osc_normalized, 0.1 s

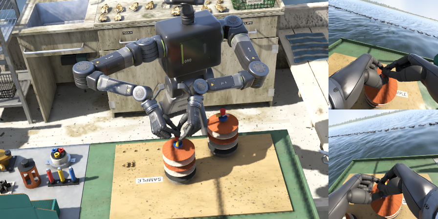R 486 -264 256, 35 62 -70, 88 -48 1, 0, tips 20 38 125, 20 48 125, 6 44 66, -10 42 59, -22 41 53. L 482 -256 241, 7 -74 -67, -100 -10 0, 8, tips 15 -32 125, 16 -65 126, 6 -45 63, -10 -43 56, -22 -42 51. Base. Camera 1807 -694 1538, -74 22 -64, 34 94 -8

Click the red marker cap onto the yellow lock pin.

[-0.004, -0.015, 0.057, 0.000, 0.000, 0.000, 0.99, -0.003, -0.022, 0.007, -0.008, 0.029, 0.007, 0.000, 0.000, 0.000, 0.002, 0.001, -0.006, 0.000, 0.000, 0.000, 0.000, 0.000, 0.000, 0.000, 0.000, 0.000, 1.00, 0.000, 0.000, 0.000, 0.000, 0.000, 0.000, 0.000, 0.000, 0.000, 0.000, 0.000, 0.000, 0.000, 0.000, 0.000, 0.000, 0.000, 0.000]
